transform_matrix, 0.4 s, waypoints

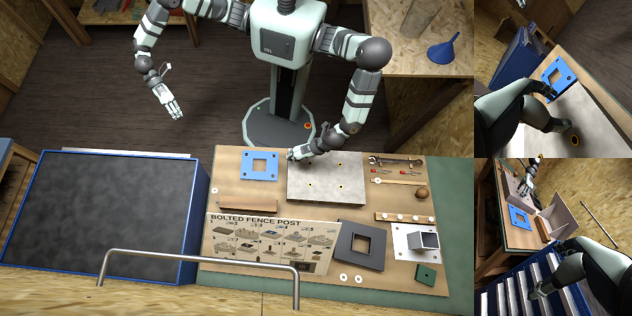R 507 -284 214, 14 23 -96, 49 83 27, 81, tips 13 -10 103, 18 89 104, 3 90 105, -11 90 102. L 457 243 103, 0 0 -100, -49 87 0, 51, tips 13 -8 105, 20 -71 106, 6 -72 105, -8 -34 55. Base. Camera 911 286 1136, -31 -24 -92, -43 90 -9
right matrix: -0.863 0.486 0.136 0.507 0.505 0.832 0.229 -0.284 -0.002 0.267 -0.964 0.214; gripper: 0.081; thumb: 0.013 -0.010 0.103; index: 0.018 0.089 0.104; middle: 0.003 0.090 0.105; ring: -0.011 0.090 0.102
left matrix: -0.872 -0.490 -0.004 0.457 -0.490 0.872 -0.001 0.243 0.004 0.001 -1.000 0.103; gripper: 0.051; thumb: 0.013 -0.008 0.105; index: 0.020 -0.071 0.106; middle: 0.006 -0.072 0.105; ring: -0.008 -0.034 0.055
base: 0.000 0.000 0.000

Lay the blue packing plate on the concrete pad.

right matrix: -0.863 0.486 0.137 0.507 0.505 0.832 0.229 -0.284 -0.002 0.267 -0.964 0.214
left matrix: -0.582 -0.813 -0.002 0.465 -0.813 0.582 0.002 0.193 -0.001 0.003 -1.000 0.096; gripper: 0.052; thumb: 0.013 -0.007 0.105; index: 0.020 -0.072 0.106; ring: -0.008 -0.034 0.056
